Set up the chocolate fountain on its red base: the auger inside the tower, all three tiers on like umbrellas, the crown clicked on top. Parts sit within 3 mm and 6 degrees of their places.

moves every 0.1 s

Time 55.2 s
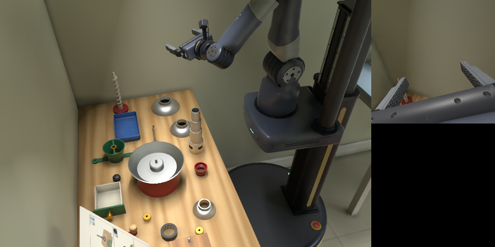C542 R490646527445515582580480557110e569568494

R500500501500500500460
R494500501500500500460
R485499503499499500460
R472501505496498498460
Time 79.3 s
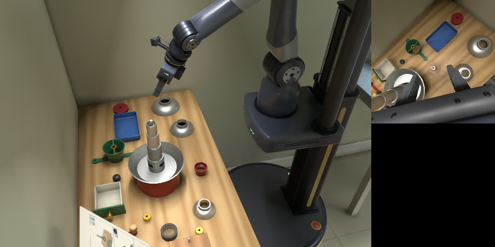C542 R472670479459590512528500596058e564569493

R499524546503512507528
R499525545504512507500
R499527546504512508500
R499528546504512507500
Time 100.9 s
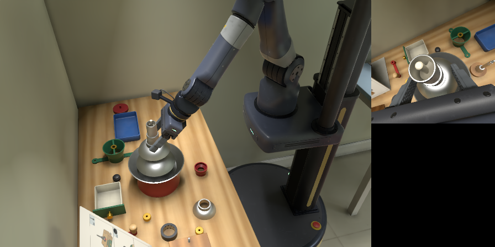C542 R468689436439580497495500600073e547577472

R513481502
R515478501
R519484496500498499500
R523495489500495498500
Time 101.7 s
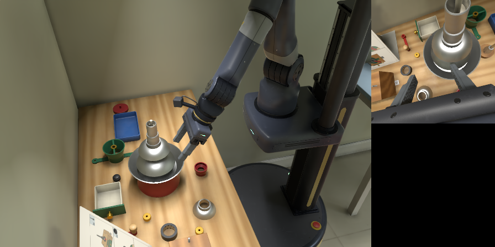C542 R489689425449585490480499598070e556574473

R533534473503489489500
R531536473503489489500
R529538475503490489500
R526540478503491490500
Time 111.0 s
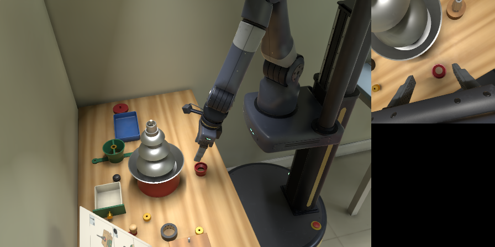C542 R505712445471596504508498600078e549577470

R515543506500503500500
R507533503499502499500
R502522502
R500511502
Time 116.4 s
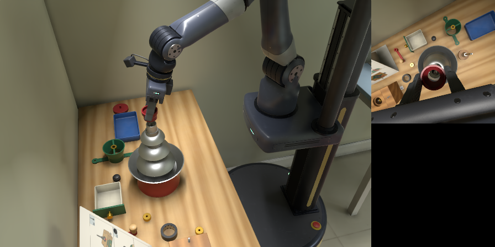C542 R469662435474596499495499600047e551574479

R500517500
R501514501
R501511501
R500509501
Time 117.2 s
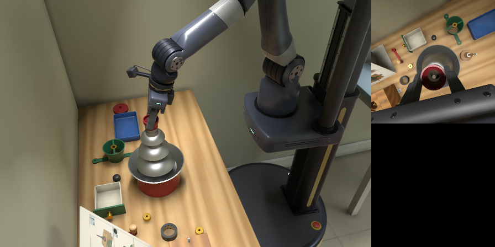C542 R468669435472596499495500600047e549575478

hold
R500505500500500499513
R500501500
hold
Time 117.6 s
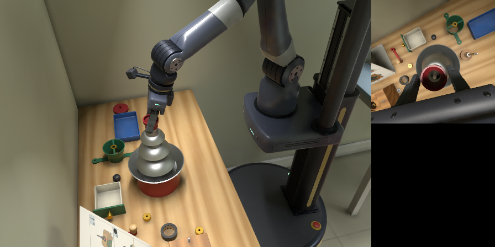C542 R468670435473596499495499600060e548575478

R501496501500500500523
R502491502
R503485501
R507477501
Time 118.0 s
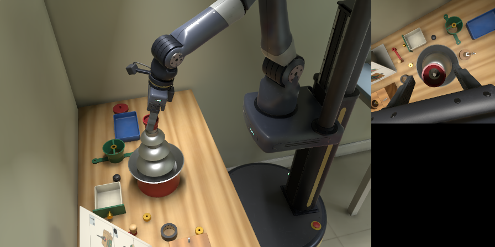C542 R469666435473596499495499600080e550574479

R512471502
R523471503
R532474503
R535481503
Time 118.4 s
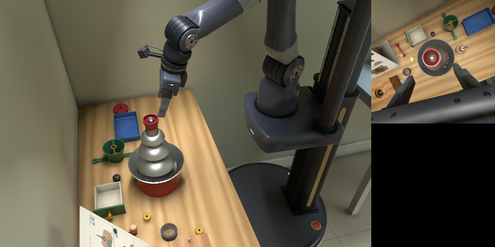C542 R480654436472596499494499600080e560571484

R532488503
R524494502
R516497502
R508499501
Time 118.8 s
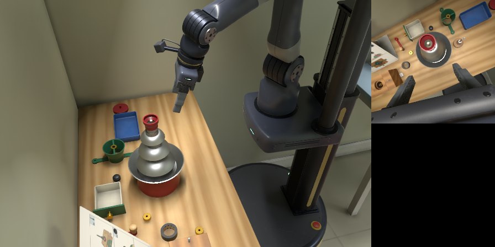C542 R489651437472596499494499600080e569569489

hold
R500500501
hold
hold
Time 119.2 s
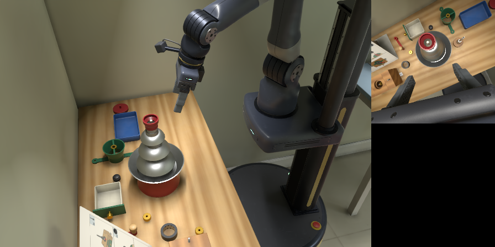C542 R490651437473596499494499600080e569569489

hold
hold
hold
hold
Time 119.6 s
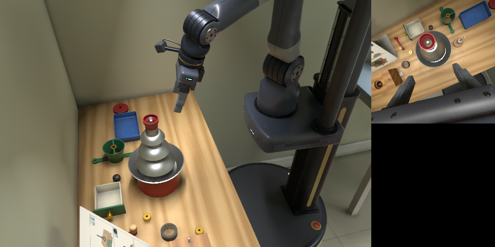C542 R490651437473596499494499600080e569569489

done
